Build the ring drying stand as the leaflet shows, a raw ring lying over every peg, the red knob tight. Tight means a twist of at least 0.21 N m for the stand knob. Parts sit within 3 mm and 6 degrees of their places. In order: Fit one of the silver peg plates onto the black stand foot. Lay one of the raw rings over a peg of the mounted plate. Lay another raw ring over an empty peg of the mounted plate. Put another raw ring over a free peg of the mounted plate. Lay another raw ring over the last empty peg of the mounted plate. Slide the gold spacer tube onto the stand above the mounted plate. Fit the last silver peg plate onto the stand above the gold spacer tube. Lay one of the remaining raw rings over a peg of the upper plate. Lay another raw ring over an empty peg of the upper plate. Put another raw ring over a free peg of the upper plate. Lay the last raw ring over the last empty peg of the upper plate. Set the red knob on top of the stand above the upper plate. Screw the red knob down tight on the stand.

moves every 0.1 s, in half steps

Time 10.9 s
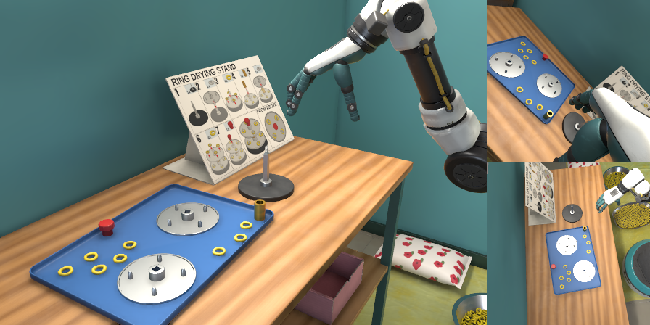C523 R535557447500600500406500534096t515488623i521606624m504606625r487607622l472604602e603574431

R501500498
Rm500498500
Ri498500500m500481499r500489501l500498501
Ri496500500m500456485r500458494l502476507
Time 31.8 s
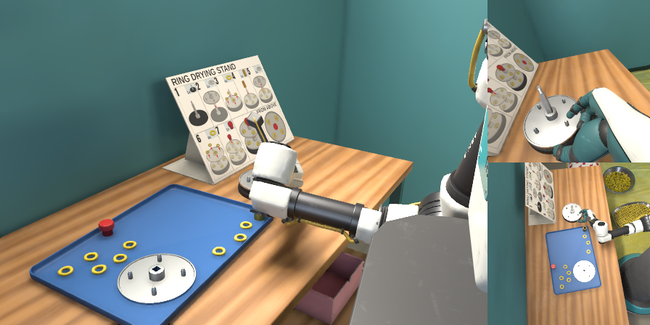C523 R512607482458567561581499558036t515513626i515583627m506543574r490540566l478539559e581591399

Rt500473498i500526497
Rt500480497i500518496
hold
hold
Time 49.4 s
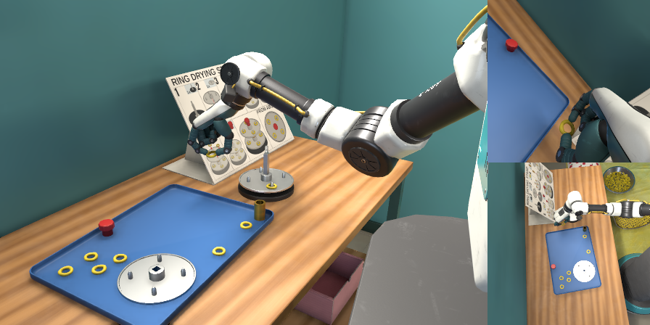C523 R482594488506600498405507529010t518529607i518564608m506544565r490542557l478541552e560565432

R587494584501498504500
R590494586501498504500
R592496582502498507500
R589506579504498508500
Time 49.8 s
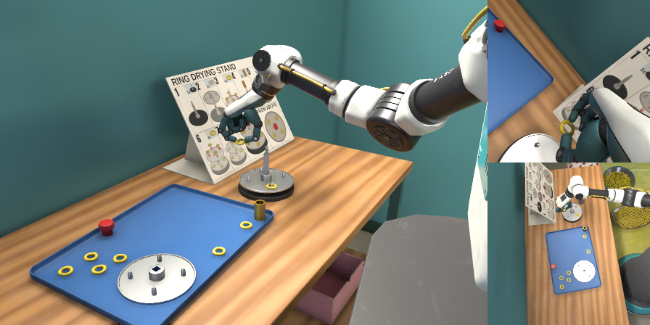C523 R499593504503600498404504528010t518529607i518564608m506544565r490542557l478541552e572557441

R571540562504498508500
R551572542
R527588520501500503500
R510582508
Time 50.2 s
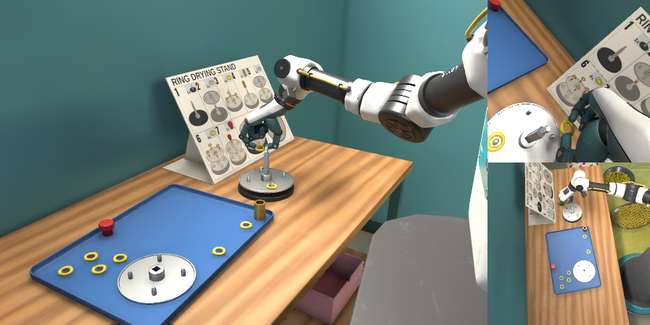C523 R509604513500600500404500527010t518529607i518564608m506544565r490542557l478541552e576555442

R504566501
R502550501
R503528503
R502512501
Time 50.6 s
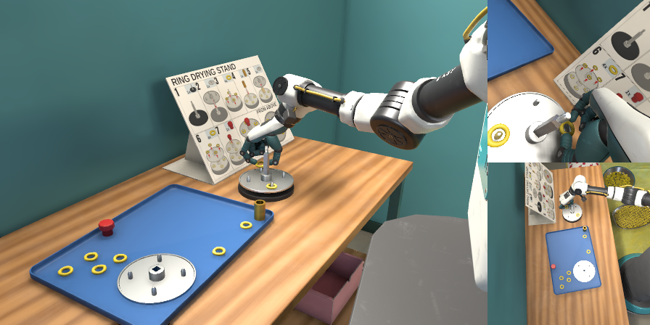C523 R509614513500600500404500527010t518529607i518564608m506544565r490542557l478541552e573557441

hold
hold
hold
R502514507
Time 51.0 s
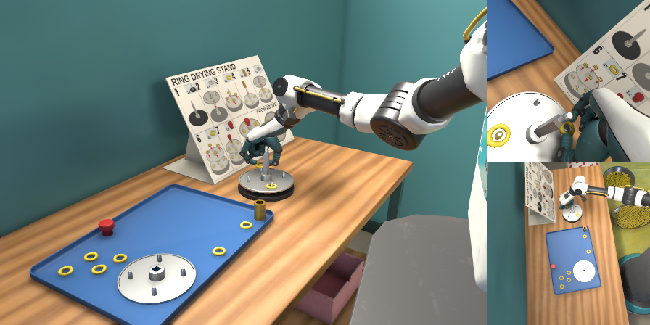C523 R509614513500600500404500527010t518529607i518564608m506544565r490542557l478541552e573557441

R503522510498498499500
R502528507
R501524503
R502518501
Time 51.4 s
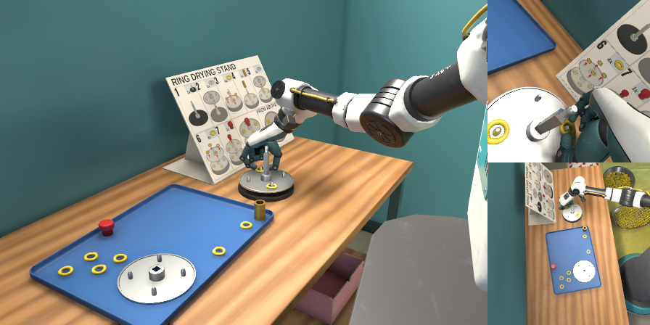C523 R509618514500600499404500526010t518529607i518564608m506544565r490542557l478541552e568556441

hold
hold
hold
hold
hold
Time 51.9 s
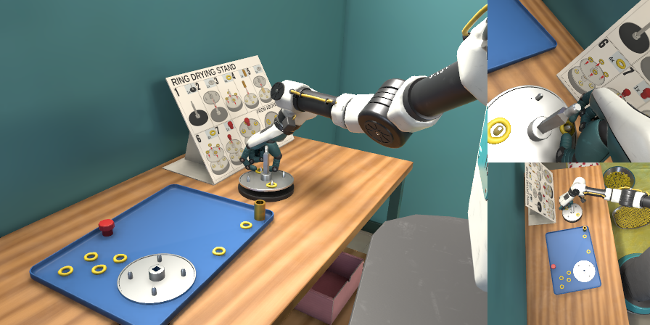C523 R509618514500600500404500526010t518529607i518564608m506544565r490542557l478541552e567556441

R503506503
hold
hold
hold
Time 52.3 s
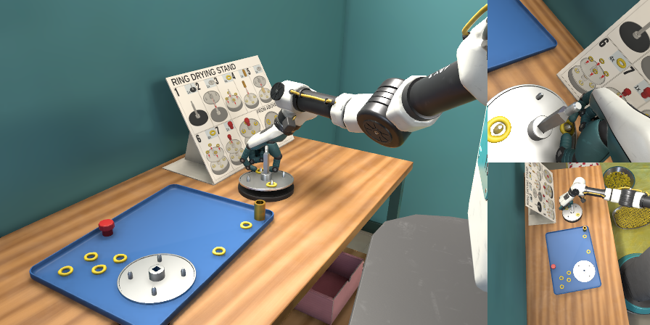C523 R509619514500600500404500526010t518529607i518564608m506544565r490542557l478541552e567556441

Rt499502499i500498499
Rt500499500i500500501
Rt500498500i500502500
Rt500495500i500504500
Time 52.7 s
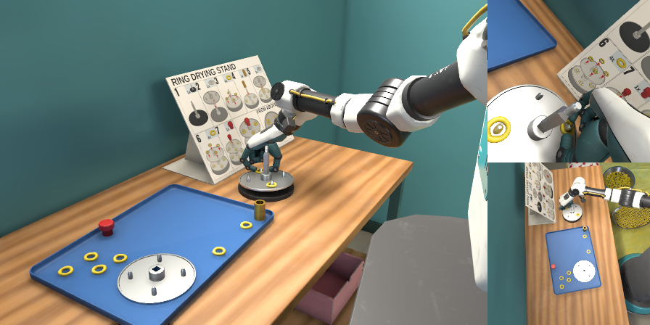C523 R509619514500600500404500526011t518528607i518564608m506544565r490542557l478541552e567556441

Rt499494500i499506499m500500502r500500502l500500502
Rt499496500i499506500m500499505l500498504
Ri499505500m500499507r500498506l500499503
Rm500500506r500499505l501498505
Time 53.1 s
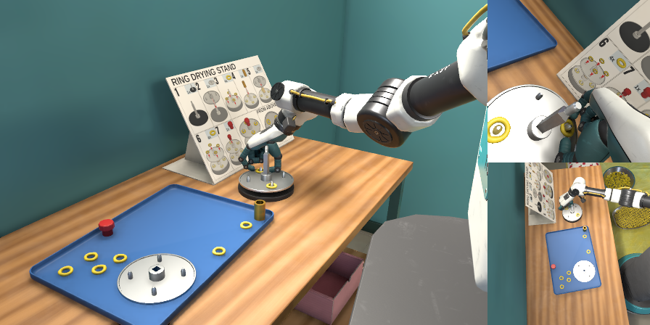C523 R509619514500600500404500526019t517523606i517571607m506543569r490541560l478540555e567556441

R502490501t500501500m500500505r500500503
R501470503r500500504l501499503
R503440503t500503499i500497499m500500501r500500501l500500501
R503416503t501504499i501495499m500500497r500500498l500500498
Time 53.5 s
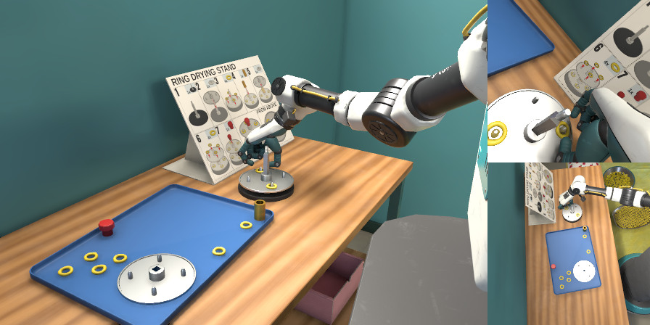C523 R509613515500600500404500526019t517524606i517572607m506543574r490541565l479539559e570556441

R502398501t500499500i500500501m500500501r500500501l500500501
R502388501i500500501
R490394492500498500500t500498501r500500502
R472412477500494500500r500500501
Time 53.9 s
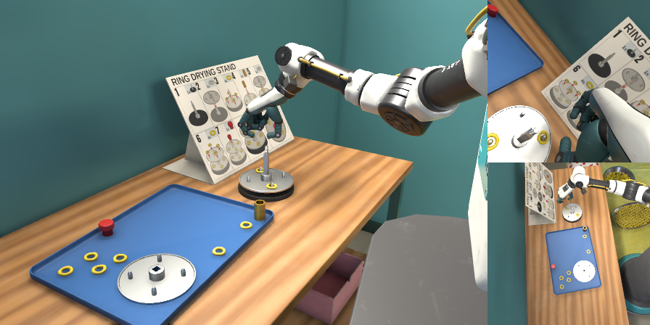C523 R509592514500600500403500526018t517524606i517570608m506543574r490541566l478539560e577551445

R447450460498488499500
R428498446498484499500
R414530437500482500500
R414540433501480498500
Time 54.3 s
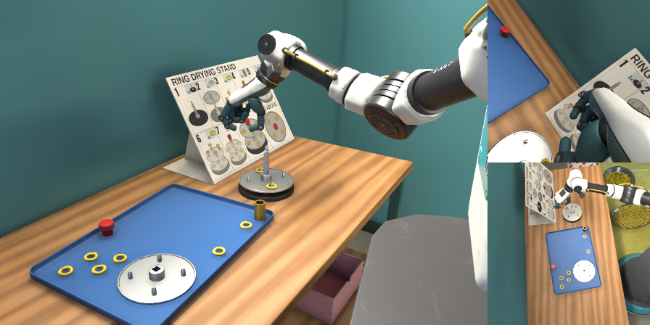C523 R495588505501600500401501517018t517524607i517570608m506543575r490540566l478539560e569554442

R414534431502480501500
R416530427502480501500
R414524425502482501500
R415518423504482499500
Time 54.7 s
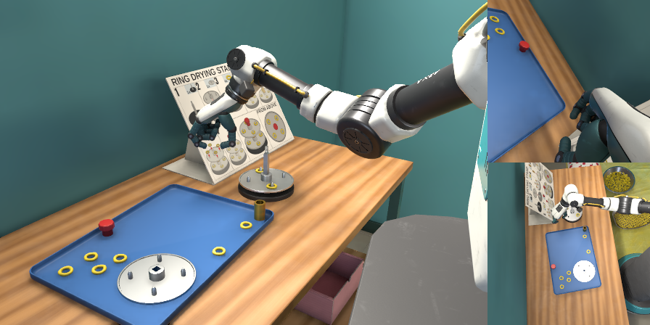C523 R478594491501600501400501504018t517524607i517570608m506543575r490540566l478539560e555559435

R416512421504480501500
R419508418504480501500
R420502416504480501500
R423498413506482502500
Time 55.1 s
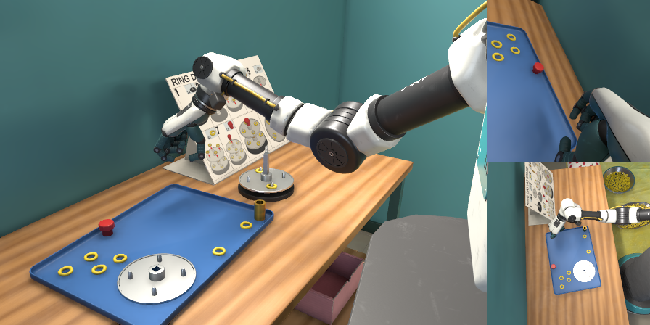C523 R461595476501600504400501491018t517524607i517570608m506543575r490540566l478539560e543562426

R425492412506480502500
R426488410506480502500
R428484410506480502500
R432480410506482502500
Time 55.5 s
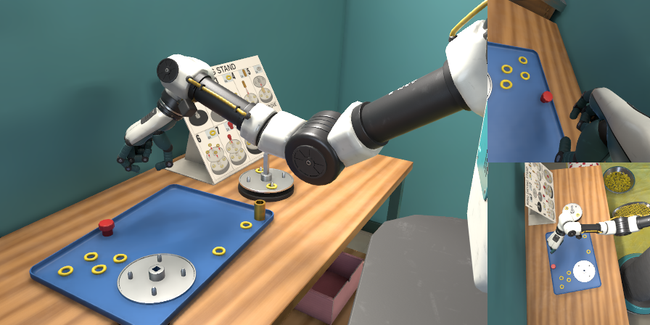C523 R446593459499600508402500478018t517524607i517570608m506543575r490540566l478539560e531562415

R436476407508482503500
R438472406507482505500
R441474404509480505500
R443480403509480505500
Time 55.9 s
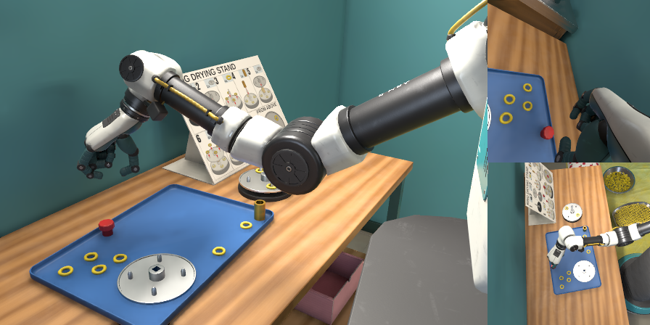C523 R433588441495599513406500466018t517524607i517570608m506543575r490540566l478539560e522561404

R456512416508482503500
R470556440
R490596469502496501500
R501614485
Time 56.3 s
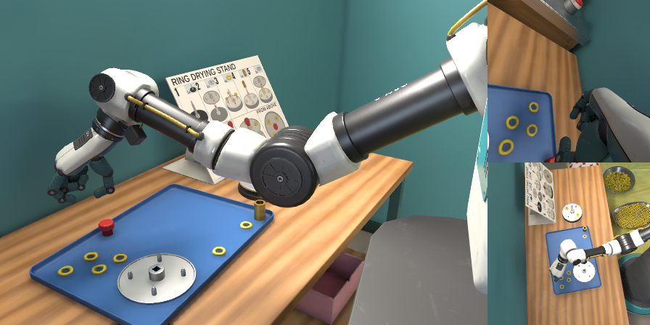C523 R425596428493598516409500459018t517524607i517570608m506543575r490540566l478539560e518561395

R506606496
R505592498
R505572498
R505556498
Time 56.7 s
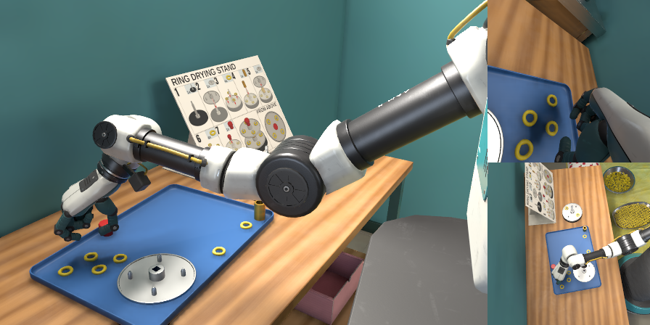C523 R426614427493598516409500458018t517524607i517570608m506543575r490540566l478539560e520564394

R504536499
R504518499
hold
hold
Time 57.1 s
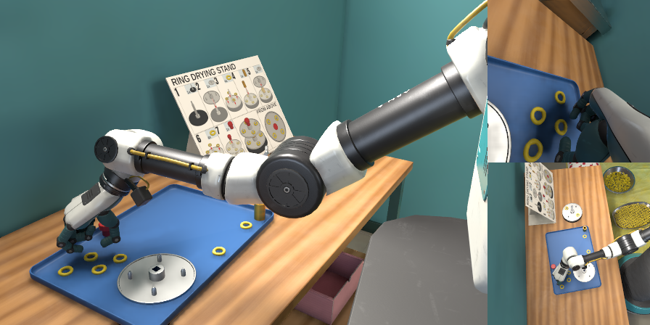C523 R426619427493598516409500458018t517524607i517570608m506543575r490540566l478539560e520564394

R504498501
R504500501
R501512498
R497522497
R498528495498500499500
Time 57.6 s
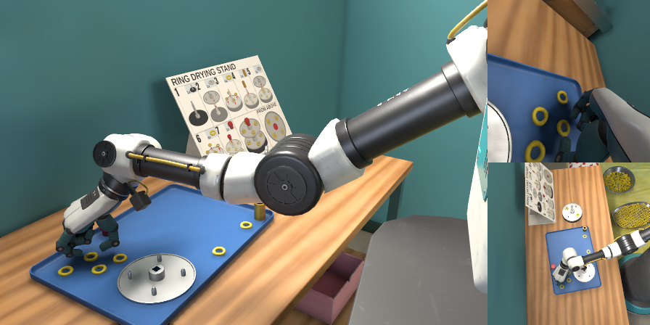C523 R425621427493598516409500458018t517524607i517570608m506543575r490540566l478539560e519563394

R501522498
R504514499
hold
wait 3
R506500500
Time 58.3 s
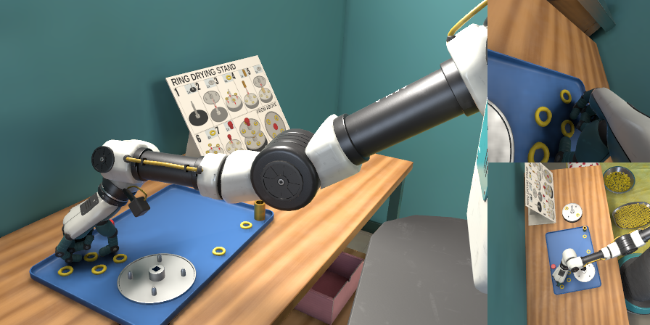C523 R424624426493599515409500459018t517524607i517570608m506543575r490540566l478539560e518561394

R507498498
hold
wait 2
R504500499
R504502501
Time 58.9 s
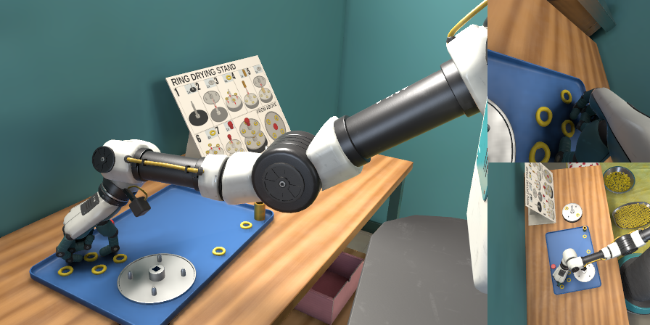C523 R425624426493599516409500459018t517524607i517570608m506543575r490540566l478539560e518562394

hold
hold
Ri500501500
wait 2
Rt500505500i500496501
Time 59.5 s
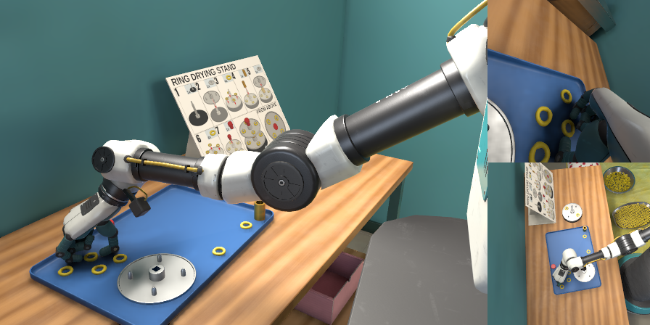C523 R425624426493599515409500458018t517524607i517570607m506543575r490540566l478539560e518562394

hold
Ri500495500
Ri501495500
Rt500498499i500499499
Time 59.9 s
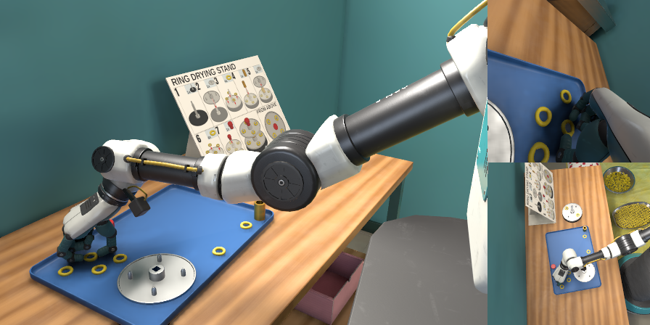C523 R425624426493599516409500459012t517528607i517566608m506543575r490540566l478539560e518562394

Rt500500498i500497498m500500498r500500498l501500498
Rt500502498i500497498m500500497r500500497
Ri501496499m500500497l501500497
R508492503m500500497r500500497l501500497
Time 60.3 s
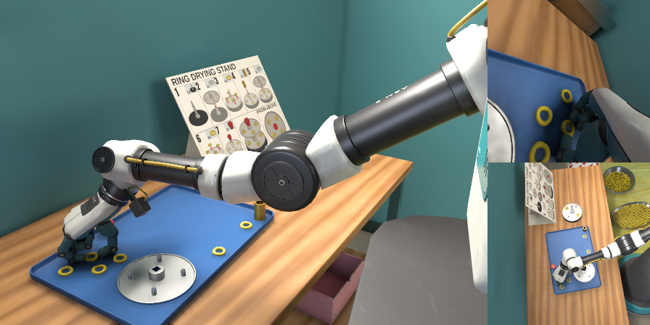C523 R425624427493599516409500459012t517528606i518566607m506543572r490540563l479539557e518562394

R513478507500504500500t501503499m500500497r500500497
R526466522499512502500m500500497l501500497
R543466539499518502500m500500497r500500497
R564476559500522500500
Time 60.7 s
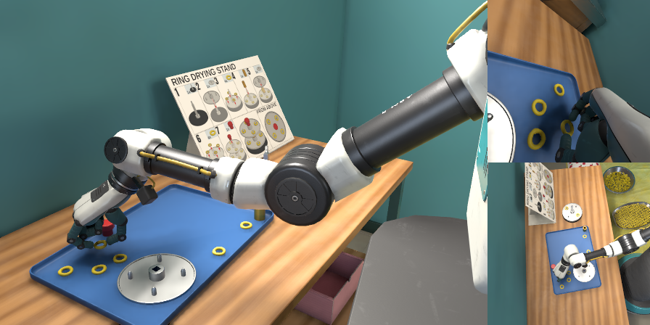C523 R430618431494598516406499466012t518528606i518566608m506544568r490540560l479539554e523567394

R576484572500522500500m500500497r500501498l500501498
R582490578500522500500
R584492579500522500500
R585492582500522500500t499502499m500501498r500501499l500501499
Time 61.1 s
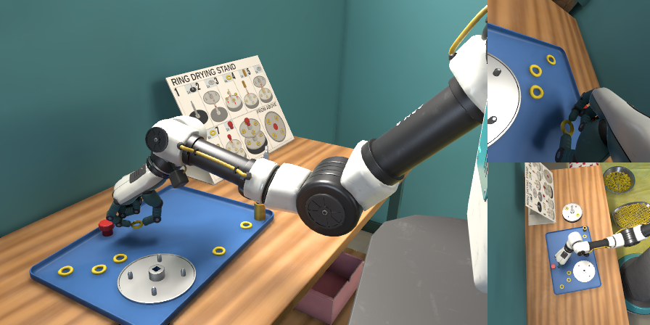C523 R446616446496598517402500480012t518528606i518566608m506544566r490541559l479540553e535575400

R585492582500522500500
R585492582500522500500
R584490581498522499500
R585492582498522499500
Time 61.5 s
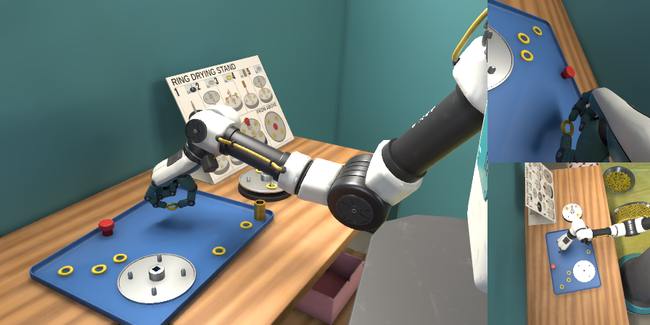C523 R462614461499599517400500495012t517528606i518566608m506545564r490542558l479541552e549579409

R585492582500522500500
R584492581500522500500
R584490581500522500500
R584492581500524500500
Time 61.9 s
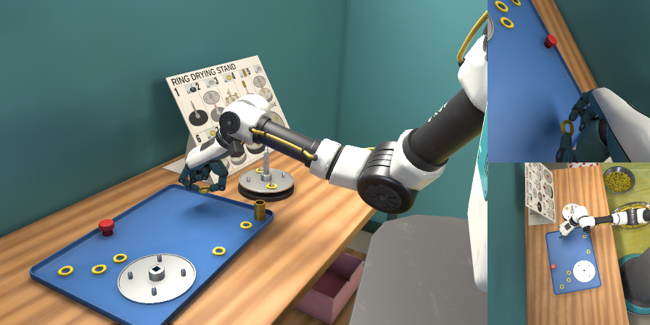C523 R478612476501598517400499510012t517528606i518566608m506545564r490542558l479541552e563577420

R584492581500524500500
R582494580501524498500
R580494578501522498500
R571498568500522500500
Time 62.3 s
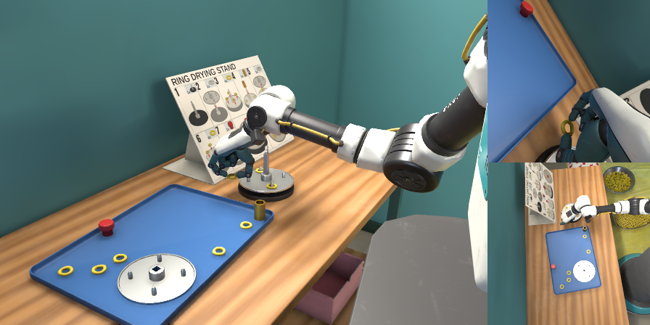C523 R493610491505598517403500525012t517528606i518566608m506545564r490542558l479541552e576572428

R561502556500520500500
R545510540500514500500
R530518528502510501500
R517522517
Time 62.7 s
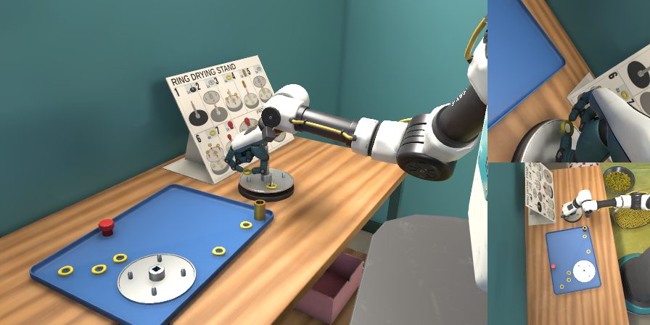C523 R501612498506598517406500534012t517528606i518566608m506545564r490542558l479541552e583569432

hold
R505506504
hold
R504502501
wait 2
R500502500
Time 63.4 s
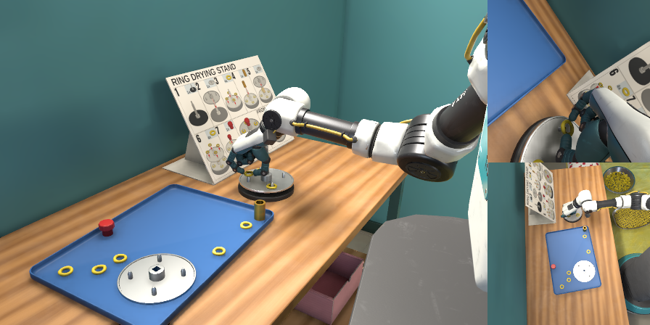C523 R502613499506598517406500534012t517528606i518566608m506545564r490542558l479541552e583569432

hold
hold
hold
R503512503498500499500
R505522504
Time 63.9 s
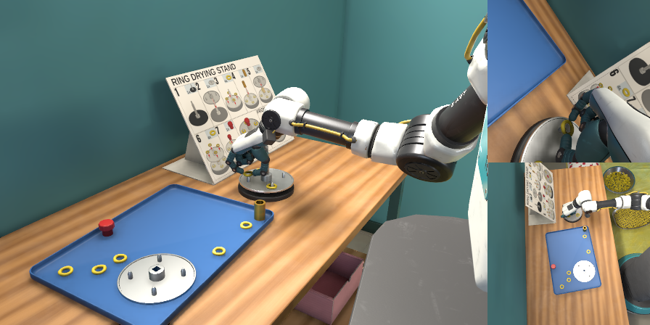C523 R501613499506598517406500534012t517528606i518566608m506545564r490542558l479541552e582569432

R503528503
R503526503
hold
R504508501
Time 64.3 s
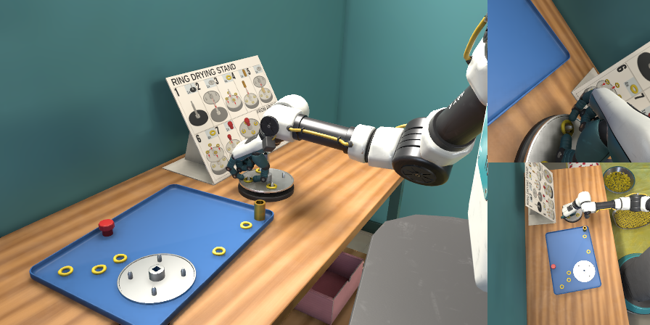C523 R501618499506598516406500534012t517528606i518566608m506545564r490542558l479541552e581571431

hold
hold
Rt500501499i500498499
Rt500501500i500499500
Rt500498500i500502500
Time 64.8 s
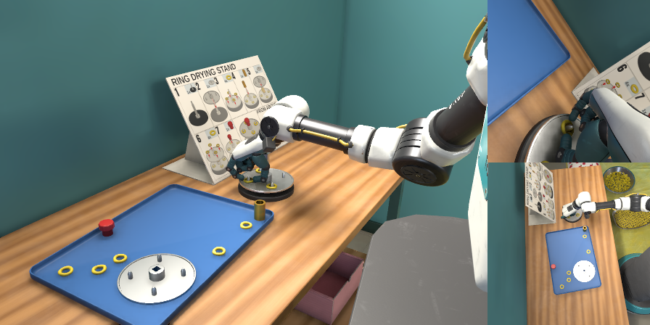C523 R501618499506598516406500534012t517528606i518566608m506545564r490542558l479541552e581571430

Rt500495500i500504500
hold
Rt499498500m500499504r500500502l500499502
Ri499501500m500500506l500499503
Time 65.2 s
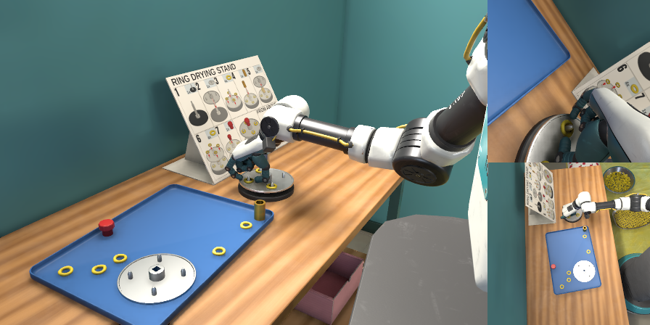C523 R501618499506598516406500534018t517524606i518570608m506544566r490542559l479540553e581571430

Rm500500506r500499506
R497494497497502501500m500500506
R490480488492504504500r500499505l500500502
R474472472487506506500m500499503
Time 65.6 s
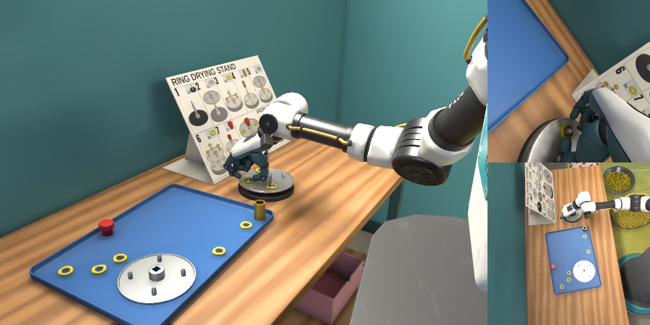C523 R500615498505599513407500536018t516524606i517570608m506544573r490540565l478540556e580570431

R459478455485508507500
R441490439482510508500m500500501l500500502
R430498428480510510500
R425502420480508510500
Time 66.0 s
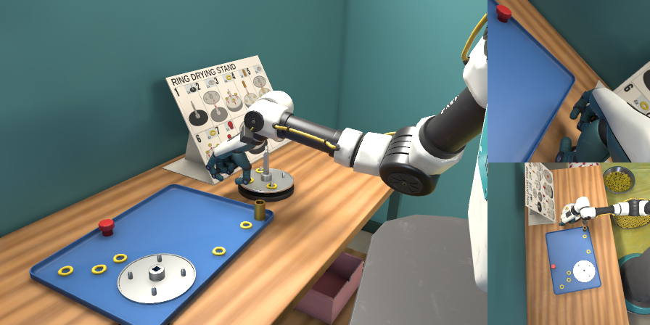C523 R488613485500600501409499542018t516524606i517570608m506543574r490540565l478540558e574573427

R425504420482508508500l500500501
R425504418483508507500
R425504420482508508500r500500501
R425504420484508509500l501500501
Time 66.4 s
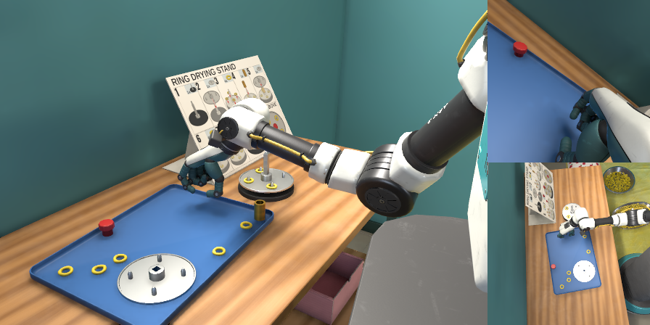C523 R472613469494599490412500547018t516524606i517570608m506544574r490540566l478540559e563578418

R425506420484510509500l501499501
R425504420484510509500
R425504420481508510500
R425502420483508511500
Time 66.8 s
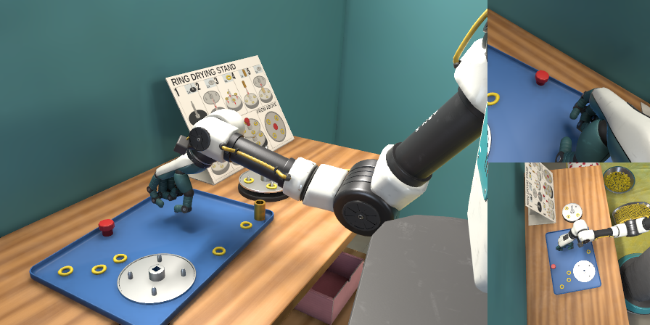C523 R456614453487597479414500552018t516524606i517570608m506544574r490540566l479539560e551581408

R427504421483510511500
R427504421483510511500
R425506418483510513500
R425504418483508513500
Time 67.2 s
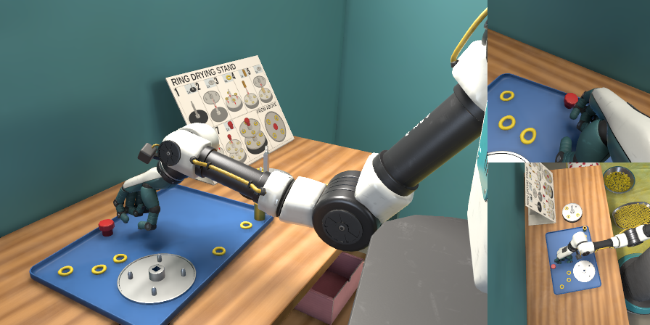C523 R441615437478593470418500557018t516524606i517570608m506544574r490540566l479539560e541580397

R427504419483508513500
R428502423483510513500
R430506424483510513500
R438506431485510512500
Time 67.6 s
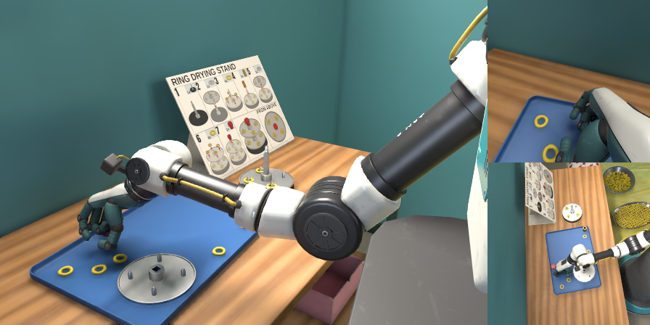C523 R426615422469587461422500562018t516524606i517570608m506544574r490540566l479539560e532578388

R451510442488508510500
R464514459491506507500
R476522472494504504500
R487518483497502503500
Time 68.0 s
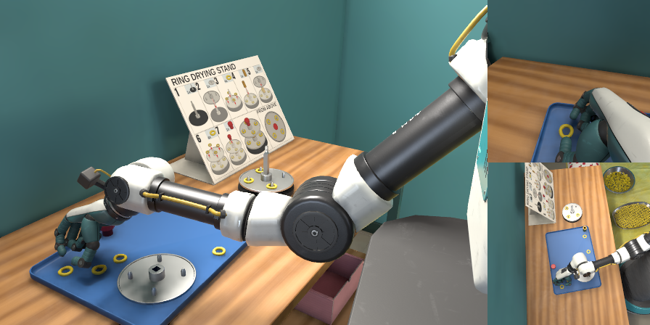C523 R418618414464583458424500565018t516524606i517570608m506544574r490540566l479539560e528575383

R496510492
hold
R504502501
hold
R504504501
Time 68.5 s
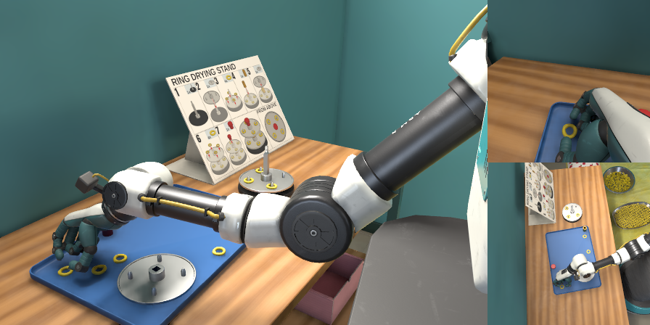C523 R418619413464583457424500565018t516524606i517570608m506544574r490540566l479539560e527575383

R501512504
R497524509
R497528509
R500526506
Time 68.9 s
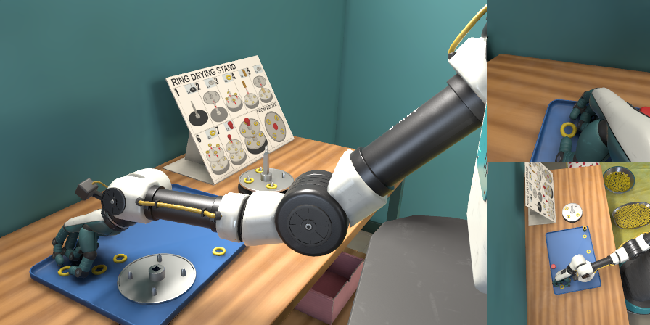C523 R417623414464583457424500565018t516524606i517570608m506544574r490540566l479539560e526573384

hold
R504506501
hold
Rr499500500
Rt501499500l500501500
Rt501505500i501495500
